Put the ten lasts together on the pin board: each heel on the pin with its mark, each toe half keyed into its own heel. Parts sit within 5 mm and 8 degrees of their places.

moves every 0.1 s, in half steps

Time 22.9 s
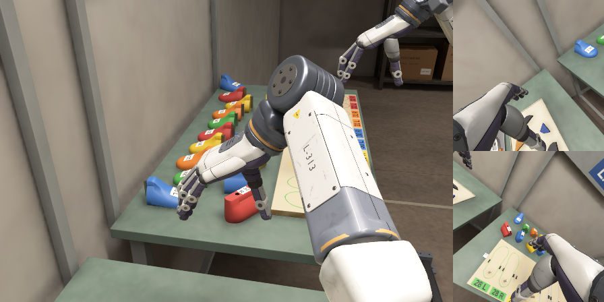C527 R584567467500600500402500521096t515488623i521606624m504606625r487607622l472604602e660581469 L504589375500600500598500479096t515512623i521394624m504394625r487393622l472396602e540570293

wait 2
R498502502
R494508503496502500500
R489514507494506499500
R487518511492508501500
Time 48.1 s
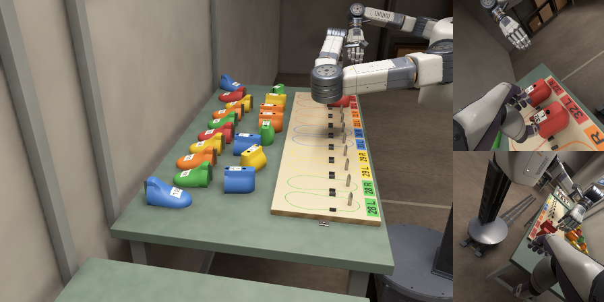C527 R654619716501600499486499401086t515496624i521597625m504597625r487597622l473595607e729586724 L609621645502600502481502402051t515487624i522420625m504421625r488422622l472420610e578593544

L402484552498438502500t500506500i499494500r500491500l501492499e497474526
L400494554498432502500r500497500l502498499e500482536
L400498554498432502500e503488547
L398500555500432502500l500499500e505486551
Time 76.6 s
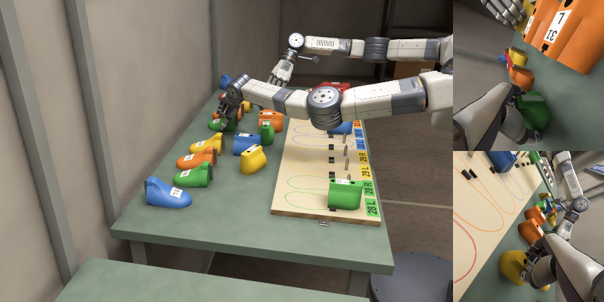C527 R553636643468594511473502404023t515528624i521566626m504566626r487564622l472567610e650593649 L499647596454588509481500402068t515496624i521413626m504414626r487419621l473418610e571601512

Rt505536483i499482493m500494496 Lt503459494i499517499m500508498
R500492498t504532485i499480492m500492496 L502492500t503457491i499522498m500512498
R500480498t504532485i499474491m500486496r500495499l500496500 L502480500498500502500t503457490i499525497m500515498r500502500l500501500
R500456498 L500456500t503459490i499526497m501516498l500502500
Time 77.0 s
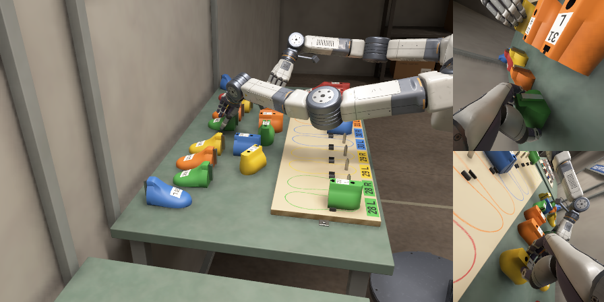C527 R553634643468594511473502404021t516533623i520569625m504568625r487565622l472567610e650592649 L499646596454588509481500402065t515491625i521411626m503412625r487417621l472415609e571601512

R500428500r501493498 L500426498i499527497
R502408500t503533484e498450502 L502406498
R502402498e498442500 L502402498
R502416498 L502416500
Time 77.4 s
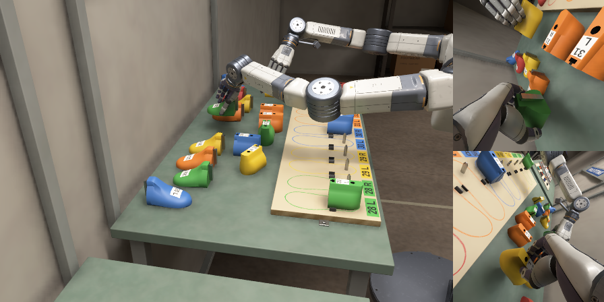C527 R553618643468594511473502404020t517532623i519568625m503566625r488561621l472564610e650583649 L499629596453588508481499402065t515491625i521411626m504412625r487418621l472417609e569594511

R500442500 L502440500
R500468500 L500466500
Rt501534483m501489495r500498500 L500486500
R500496498
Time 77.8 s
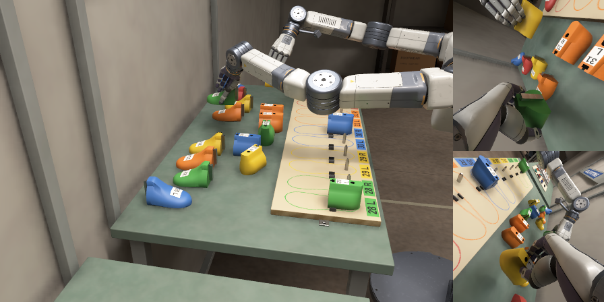C527 R553610643468594511473502404020t517532623i519568625m503566625r488561621l472564610e649579648 L499621596454588508481499402065t515491625i521411626m504412625r487418621l472417609e569589511

hold
hold
Rt500533484i501474490 B500502500
B497509500
